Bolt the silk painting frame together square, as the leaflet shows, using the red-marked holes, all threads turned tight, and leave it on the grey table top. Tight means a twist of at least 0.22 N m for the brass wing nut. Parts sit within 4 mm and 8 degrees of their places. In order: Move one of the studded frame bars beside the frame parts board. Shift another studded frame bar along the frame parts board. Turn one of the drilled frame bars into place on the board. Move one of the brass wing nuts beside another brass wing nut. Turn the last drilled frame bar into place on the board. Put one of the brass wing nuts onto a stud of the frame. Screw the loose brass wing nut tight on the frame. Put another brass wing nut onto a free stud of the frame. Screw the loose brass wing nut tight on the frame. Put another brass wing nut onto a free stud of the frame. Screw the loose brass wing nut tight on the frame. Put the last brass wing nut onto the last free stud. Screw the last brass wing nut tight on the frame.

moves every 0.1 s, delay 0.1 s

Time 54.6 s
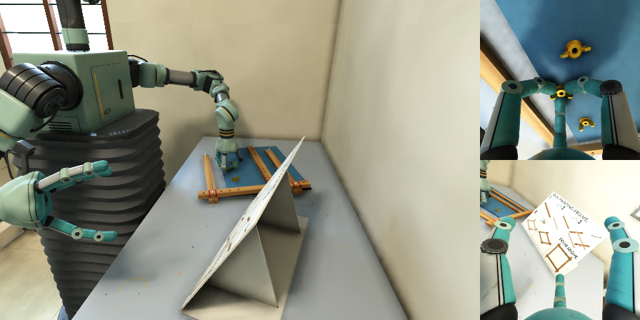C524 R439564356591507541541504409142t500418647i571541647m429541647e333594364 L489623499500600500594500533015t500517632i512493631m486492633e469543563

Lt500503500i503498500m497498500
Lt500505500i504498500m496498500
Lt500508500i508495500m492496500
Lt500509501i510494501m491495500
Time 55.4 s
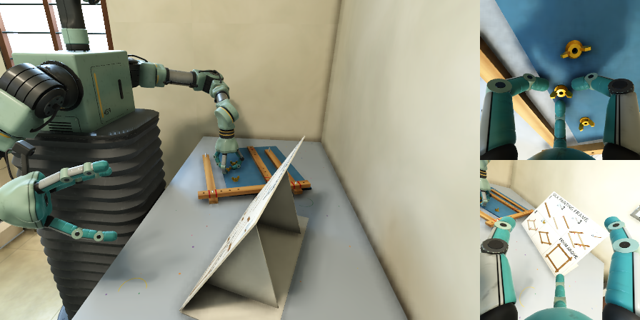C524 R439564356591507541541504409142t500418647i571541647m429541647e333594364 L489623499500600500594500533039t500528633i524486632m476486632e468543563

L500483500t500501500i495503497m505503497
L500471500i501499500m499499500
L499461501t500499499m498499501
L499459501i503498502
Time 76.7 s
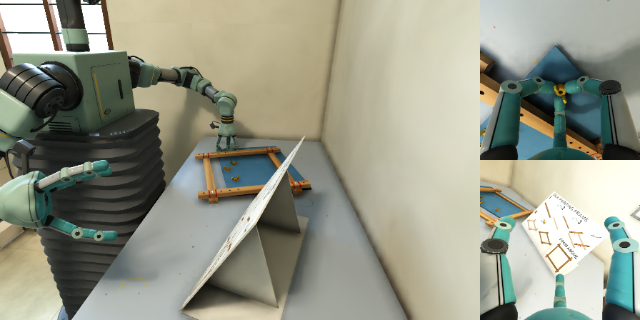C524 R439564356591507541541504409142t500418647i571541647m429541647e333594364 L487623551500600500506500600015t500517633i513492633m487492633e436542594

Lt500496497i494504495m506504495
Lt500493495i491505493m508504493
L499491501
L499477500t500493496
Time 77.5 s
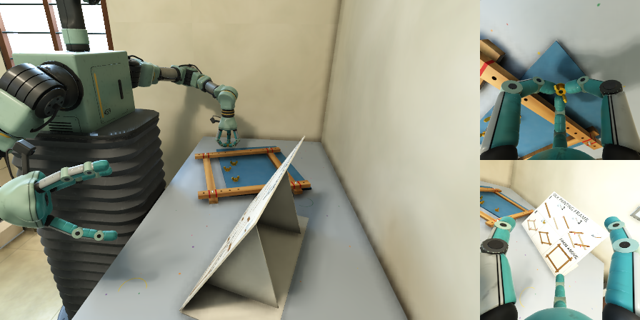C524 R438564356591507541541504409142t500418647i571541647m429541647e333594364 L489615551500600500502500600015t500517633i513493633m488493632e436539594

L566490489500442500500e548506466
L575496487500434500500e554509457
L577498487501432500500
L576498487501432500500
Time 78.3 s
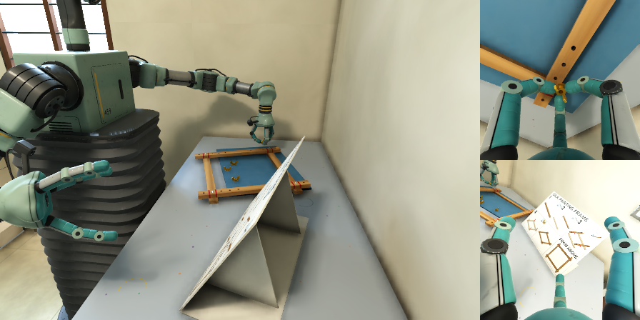C524 R439564356591507541541504409142t500418647i571541647m429541647e333594364 L532610544499600500404499529015t500517633i513493633m488493632e466543567

hold
L502499501500497499500
hold
L499499501501500499500
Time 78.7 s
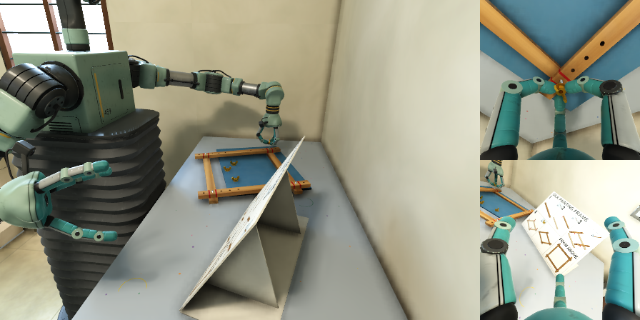C524 R439564356591507541541504409142t500418647i571541647m429541647e333594364 L537610543499600500401499510015t500517633i513493633m488493632e470543561

Li492506493
hold
hold
hold
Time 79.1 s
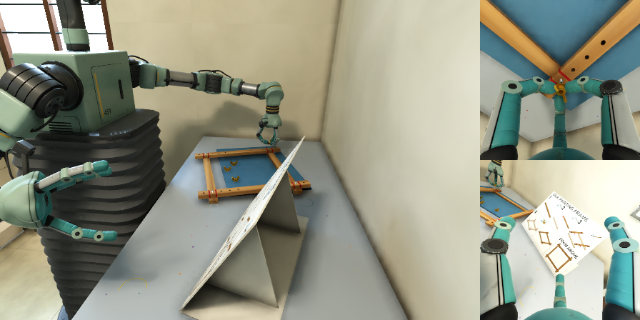C524 R439564356591507541541504409142t500418647i571541647m429541647e333594364 L537610543500600501401500510015t500517633i513493632m488493632e470544561

L499499500
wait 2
L499504500500500503500
L499509501500500506500
L500512501500500506500
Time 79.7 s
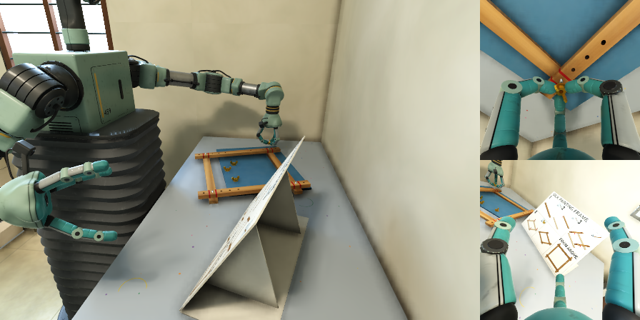C524 R439564356591507541541504409142t500418647i571541647m429541647e333594364 L537610543499600501401499510015t500517633i513493632m488493632e470544560

L500510501500500504500
L499508501
L498506500
L498504501
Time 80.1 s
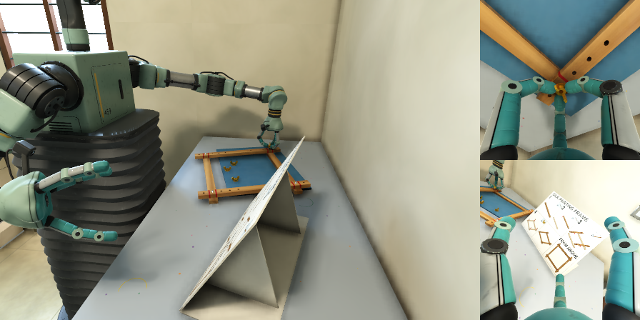C524 R439564356591507541541504409142t500418647i571541647m429541647e333594364 L538614543494600500401494510015t500517633i513493632m488493632e473545555

hold
hold
Lt500493495i492507494m507505495
hold
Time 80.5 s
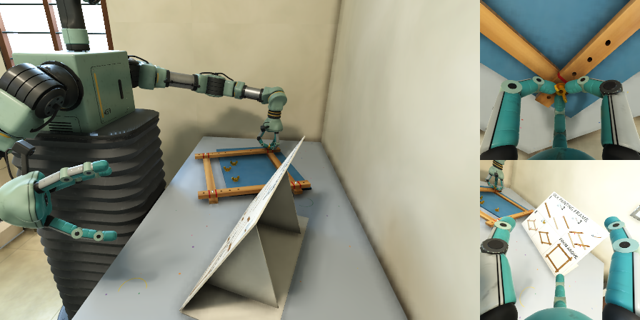C524 R438564356591507541541504409142t500418647i571541647m429541647e333594364 L538615544494600501401494510015t500517633i513493632m488493632e473546555

hold
hold
hold
L498498500
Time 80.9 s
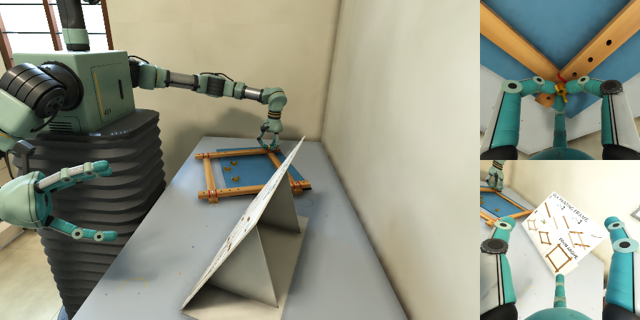C524 R439564356591507541541504409142t500418647i571541647m429541647e333594364 L538616543493600500401493510015t500518633i513493632m488493632e473546555

L497498500
hold
L498498501
L500498502
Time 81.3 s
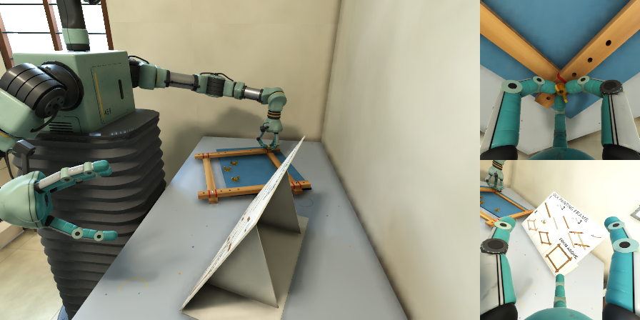C524 R439564356591507541541504409142t500418647i571541647m429541647e333594364 L537616543494600501401494510015t500518633i513493632m488493632e472546556

L501498502
L502498500
L501498498
hold
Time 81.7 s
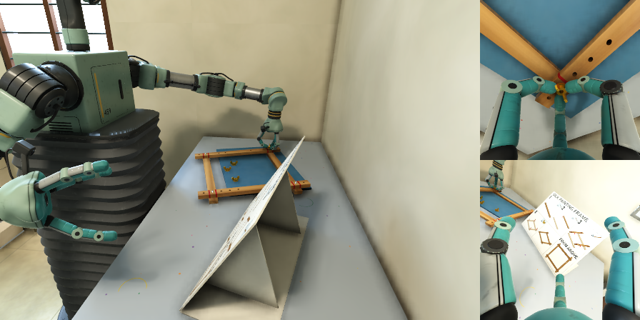C524 R439564356591507541541504409142t500418647i571541647m429541647e333594364 L538616544494600500401493510015t500518633i513493632m488493632e473546555

L498498497
L497498497
L496498499
L496498501
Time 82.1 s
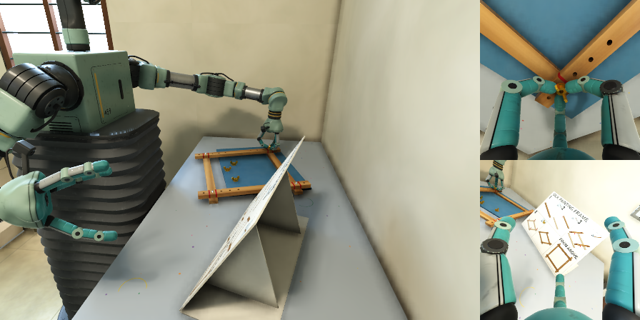C524 R439564356591507541541504409142t500418647i571541647m429541647e333594364 L538616543494600501401494510015t500518633i513493632m488493632e473546555

hold
L498498502
L500498501
L500499501
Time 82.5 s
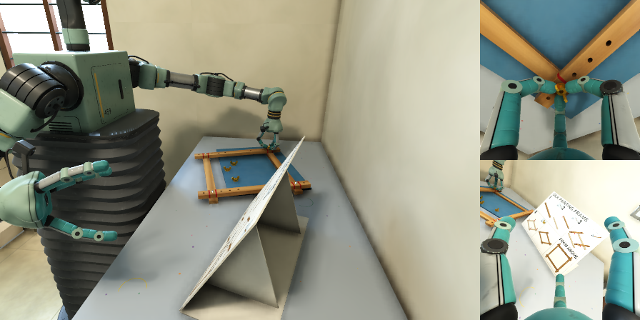C524 R439564356591507541541504409142t500418647i571541647m429541647e333594364 L537615543494600500401494510015t500518633i513493632m488493632e472546555

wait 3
Lt500492495m506505496
hold
hold
L499499499500524500500
L499499499500548500500
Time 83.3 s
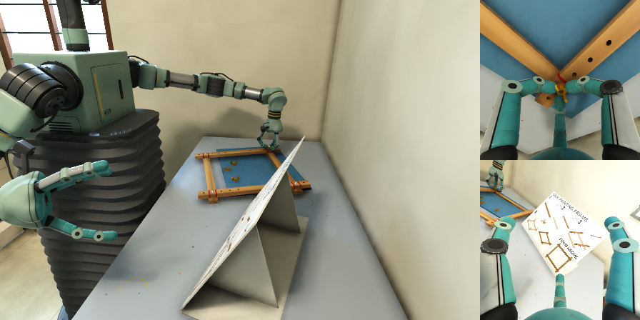C524 R439564356591507541541504409142t500418647i571541647m429541647e333594364 L538616543494600501401494510015t500518633i513493632m488493632e473546555

L499499499499566500500
L498499499499573499500
L498500499499574499500
L497500499499575499500
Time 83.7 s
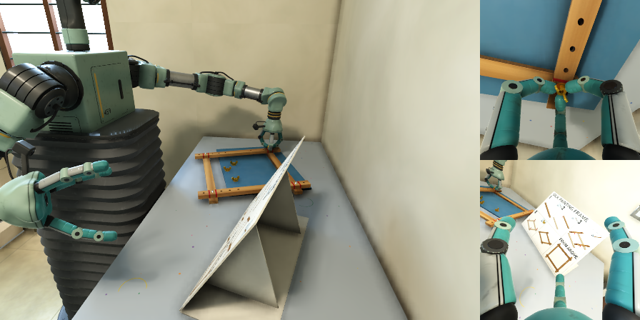C524 R439564356591507541541504409142t500418647i571541647m429541647e333594364 L538616543495600503425494566015t500518633i513493632m488494632e473544556

L497499499499575500500
L497499499499576500500
L497499500499576500500
L497499500499576500500
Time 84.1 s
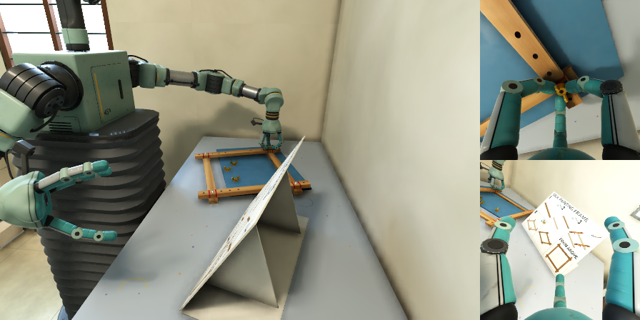C524 R439564356591507541541504409142t500418647i571541647m429541647e333594364 L537616543500600505501495600015t500518633i512493632m488494632e471542559

L498499500500575501500
L498499500500575501500
L498499500500575501500
L498499501499576501500
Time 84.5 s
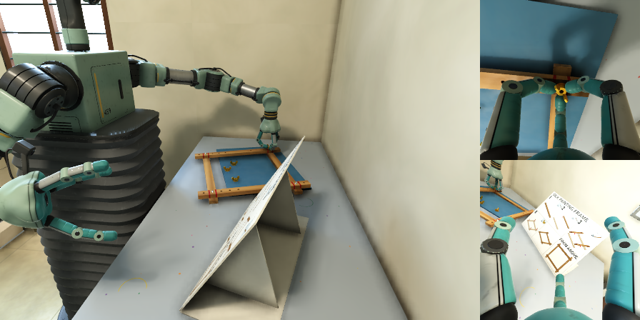C524 R439564356591507541541504409142t500418647i571541647m429541647e333594364 L537616543502600503576496565015t500518633i512493632m488494632e470540562

L498499501500576501500
L498499502500576501500
L499499502500576501500
L499499502500576501500
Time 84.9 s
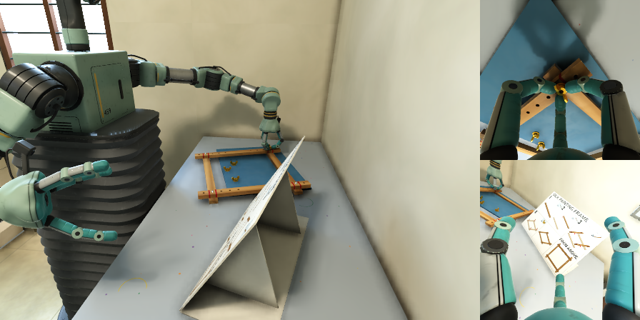C524 R439564356591507541541504409142t500418647i571541647m429541647e333594364 L537616543503600500596498474015t500518633i512493632m487494633e470538562

L499499502500576500500
L499499501501575500500
L499499501501575500500
L500499501501576500500
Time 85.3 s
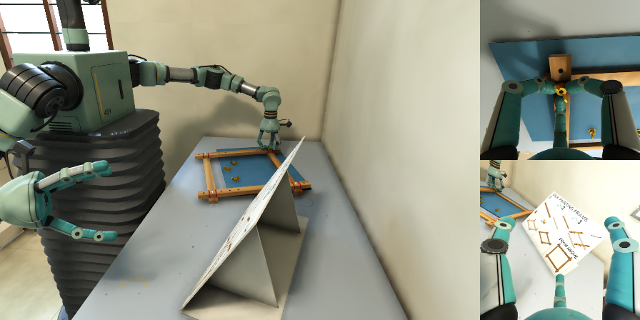C524 R439564356591507541541504409142t500418647i571541647m429541647e333594364 L537616543501600498552498415015t500518633i512493632m487494633e470537562

L500499501501576500500t500492494i494507494m507504495
L500499501501576500500
L500499501501575499500
L500499500501572499500
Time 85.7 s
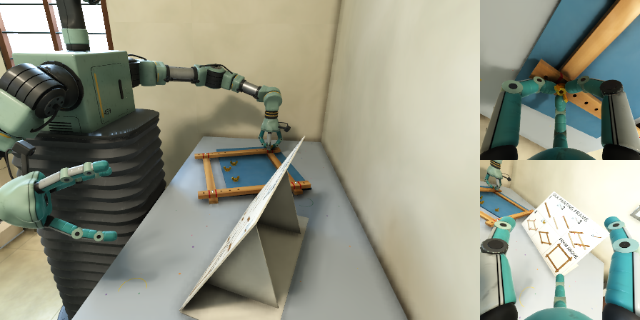C524 R439564356591507541541504409142t500418647i571541647m429541647e333594364 L537616543500600499469499405015t500518633i513493632m488494633e471536560

L500499500501552499500
hold
L499499501500511500500
hold
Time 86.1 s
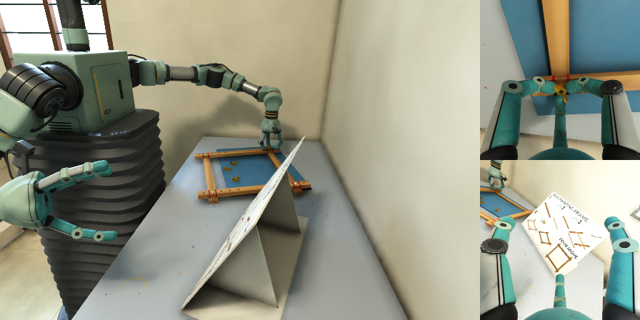C524 R439564356591507541541504409142t500418647i571541647m429541647e333594364 L537616543500600500418500442015t500518632i513493632m488494633e472535560

hold
L499499500
hold
Lt500496498i497504498m503502498
Lt500500501i499500500m501500500
Lt500502500i501499500m499499500
Lt500503500i503498500m497498500
Lt500505500i504498500m496498500
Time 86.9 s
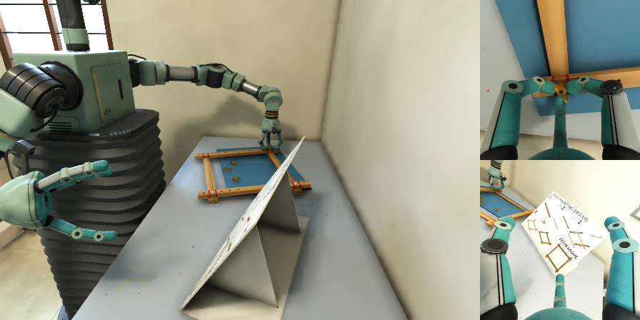C524 R439564356591507541541504409142t500418647i571541647m429541647e333594364 L537616544500600500417500445015t500518633i513493633m488493633e472535559

Lt500508500i508495500m491495500
Lt500509501i510494500m489494500
Lt500506500m491494500
hold
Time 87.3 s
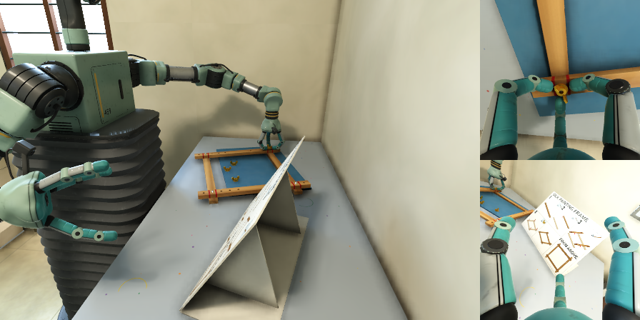C524 R439564356591507541541504409142t500418647i571541647m429541647e333594364 L537616543500600500417500445032t500526633i520489632m480489633e472535559

hold
L499498500500487500500i501499500
L498498500500464500500
L498499500500443500500
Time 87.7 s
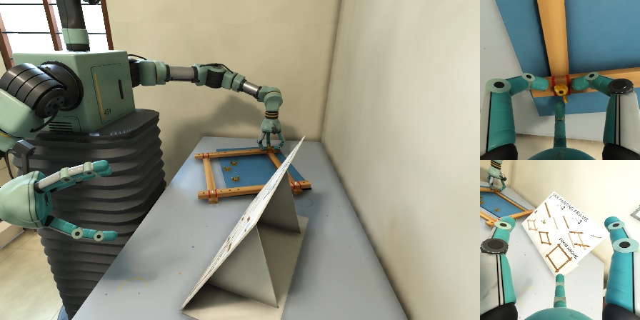C524 R439564356591507541541504409142t500418647i571541647m429541647e333594364 L537616544500600500418500442042t500529633i525486633m475485633e472535559

L497499500500430500500
L497499501500426500500
L498498501500424500500
L498498500500424500500
